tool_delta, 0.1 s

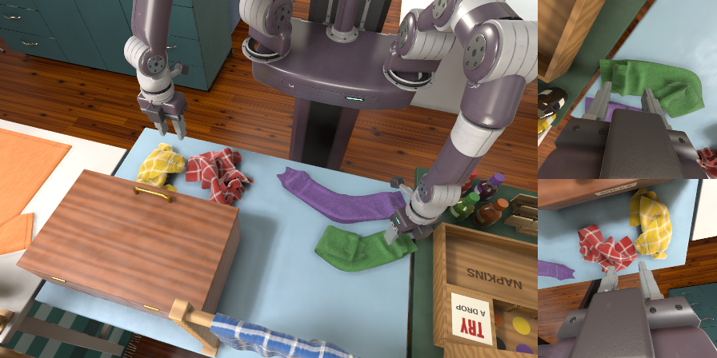R -236 633 555, 0 100 0, -96 0 28, 39. L 352 786 341, 0 100 -1, -97 -1 -26, 55. Base. Camera 1657, 1 84 55, 100 -1 0

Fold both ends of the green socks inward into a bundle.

R500500500 L498494502500500493500
